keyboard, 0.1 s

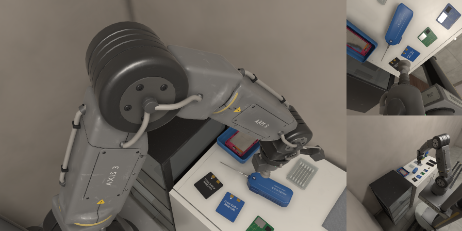R 194 645 303, 0 100 0, 18 0 -98, 40. Base. Camera 1611, -5 79 61, 100 6 0

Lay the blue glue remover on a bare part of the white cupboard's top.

esc
